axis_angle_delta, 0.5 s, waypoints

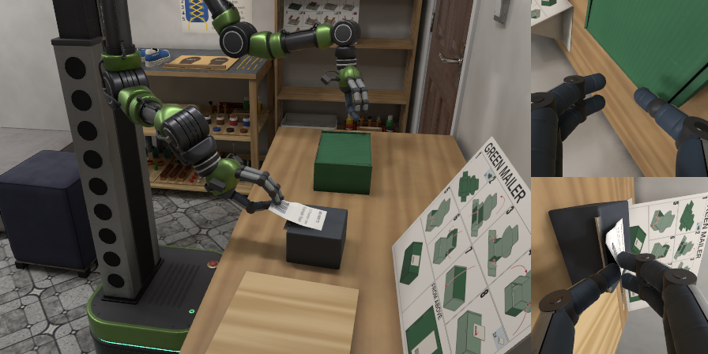R 495 -464 906, 94 -8 -34, 34 -3 94, 0, tips 0 -6 145, 12 6 147, -12 7 146. L 663 -4 956, 30 -70 -65, -24 61 -76, 27, tips 0 23 146, 12 -21 147, -12 -21 146. Base. Camera 633 -1299 1378, -16 88 -44, 98 18 -1

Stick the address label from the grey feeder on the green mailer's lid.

right position: -2.7 0.3 4.3; thumb: 0.0 0.5 -0.2; index: 0.0 -0.7 -0.3; middle: 0.0 -0.5 -0.2
left position: 0.0 0.0 0.0; rotation: -0.94 -0.33 0.05 0.1; gripper: 2.7; thumb: 0.0 0.1 0.0; index: 0.0 0.0 0.0; middle: 0.0 0.0 0.0
base: 0.0 0.0 0.0
